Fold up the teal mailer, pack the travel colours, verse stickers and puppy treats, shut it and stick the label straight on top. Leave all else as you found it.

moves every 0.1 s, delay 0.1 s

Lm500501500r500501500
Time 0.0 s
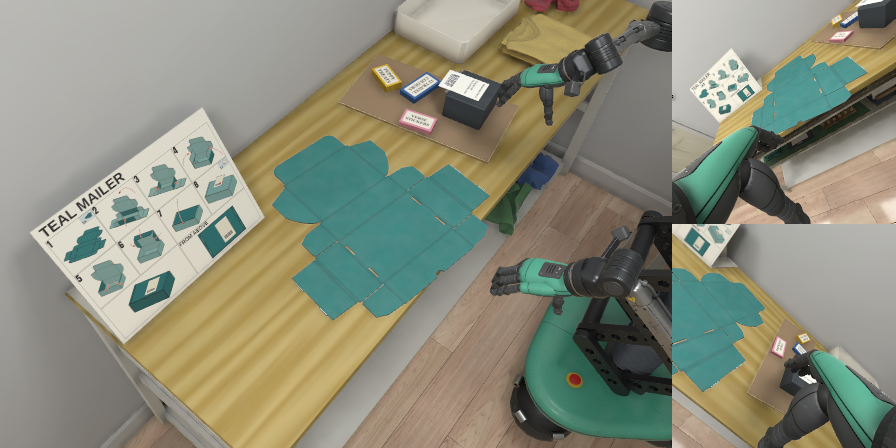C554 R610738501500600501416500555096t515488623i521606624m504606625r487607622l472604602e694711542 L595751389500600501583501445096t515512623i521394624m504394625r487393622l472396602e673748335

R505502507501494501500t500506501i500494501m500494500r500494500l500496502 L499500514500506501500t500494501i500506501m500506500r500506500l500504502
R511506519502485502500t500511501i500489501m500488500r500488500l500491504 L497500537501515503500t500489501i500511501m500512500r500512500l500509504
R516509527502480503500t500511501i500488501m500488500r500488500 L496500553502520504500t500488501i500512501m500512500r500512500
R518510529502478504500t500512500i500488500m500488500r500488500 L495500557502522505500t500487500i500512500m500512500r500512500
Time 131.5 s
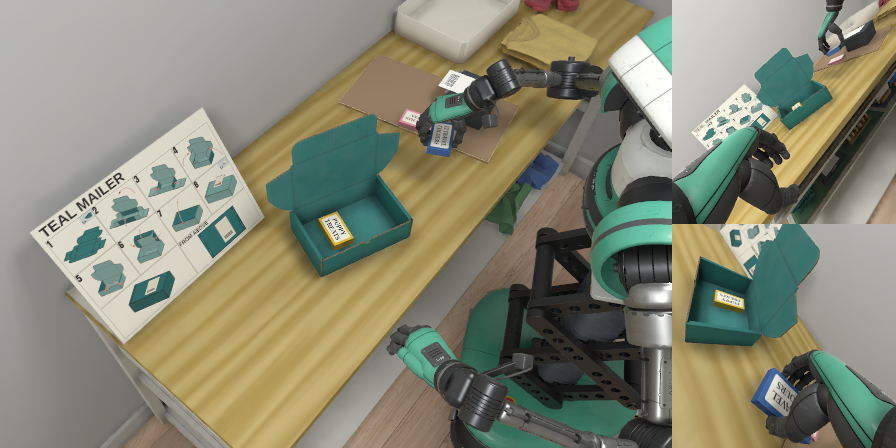C554 R562756487502600503401501514050t515512624i521578625m504577626r488577622l473574609e643746532 L539749357488597523546526415037t515479624i522427625m504427626r488426622l473424609e629741312

R475501446499481502500
R463502455502479501500
R453503463505478502500
R446503468506478503500
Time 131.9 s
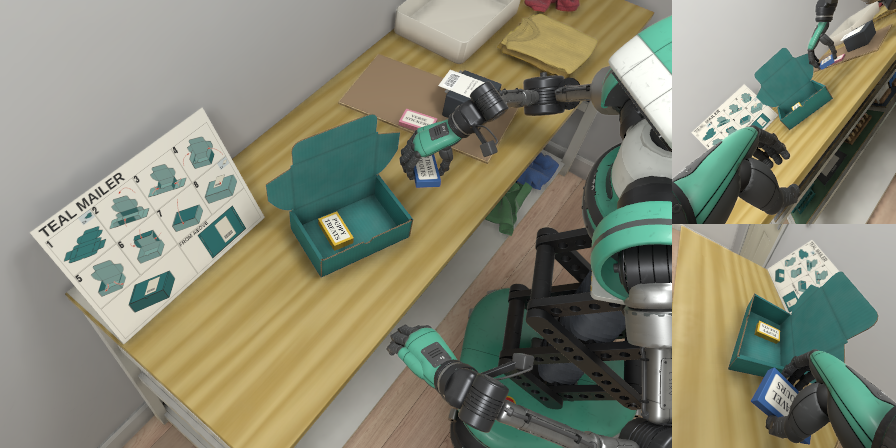C554 R547757466499600506402500483050t515512624i521578625m504577626r488577622l473574609e626747522 L539749357488597523546526415037t515479624i522427625m504427626r488426622l473424609e629741312

R445504471506478503500
R448510475506480502500t500513499i500497500r500498500
R456516479505483502500
R474512488503490502500
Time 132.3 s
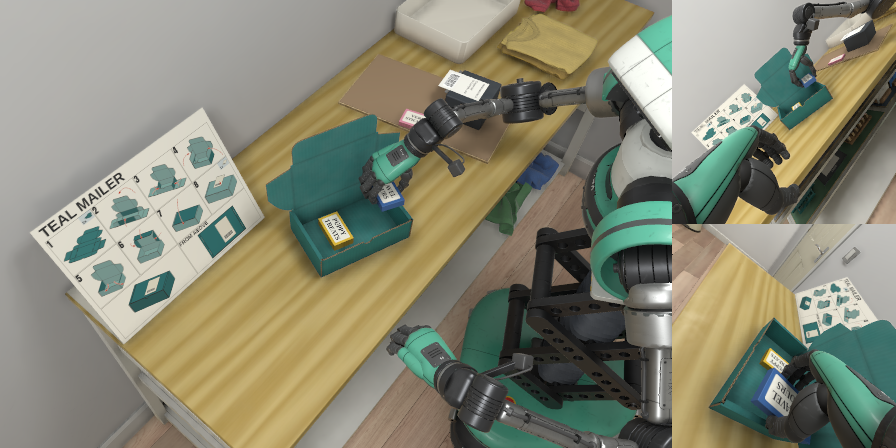C554 R526761455494599515411501454050t515513624i521578626m504577626r488577622l473574609e611742511 L539749357488597523546526415037t515479624i522427625m504427626r488426622l473424609e629741312

R491504498
R499501502
R500500502
R499502501
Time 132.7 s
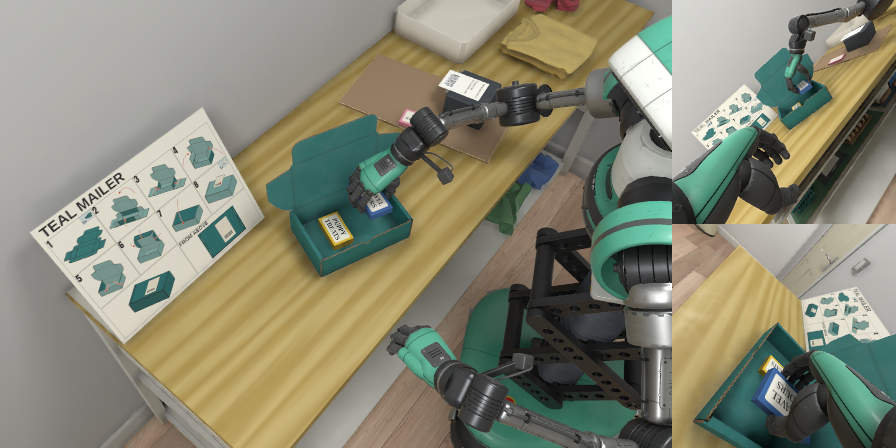C554 R523762454492599515413500451050t516513625i521579626m504577626r488577622l473574609e610742509 L539749357488597523546526415037t515479624i522427625m504427626r488426622l473424609e629742312

R498512499
R496522498
R495527497
R495528497500501501500
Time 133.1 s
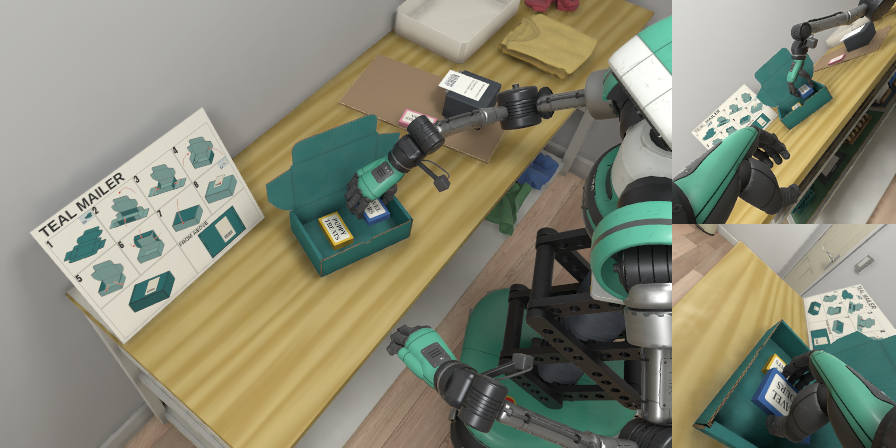C554 R522771453492599515413501452050t516513625i521579626m504577626r488577622l473574609e611744508 L539749357488597523546526415037t515479624i522427625m504427626r488426622l473424609e629742312

R496528497
R496526497
R498521498e502503498
R499515499
